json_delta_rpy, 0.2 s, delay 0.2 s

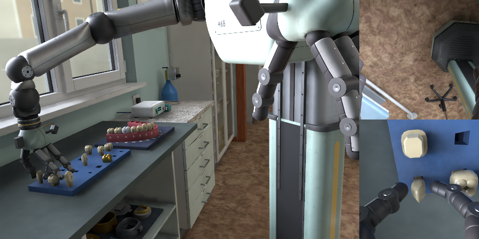R 643 -304 49, 0 0 -100, -70 72 -1, 25, tips 0 -22 145, 23 103 129, 0 20 146, -23 102 129. L 353 434 312, 0 0 -100, 0 -100 0, 126, tips 0 76 145, 23 -74 147, 0 -74 147, -23 -74 147. Base. Camera 613 668 403, -41 -88 -24, -90 43 -7

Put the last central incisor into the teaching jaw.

{"right": {"grip": 0.12, "thumb": {"thumb_x": 0.0, "thumb_y": 1.0, "thumb_z": 0.0}, "middle": {"middle_x": 0.0, "middle_y": -2.0, "middle_z": 0.0}}}
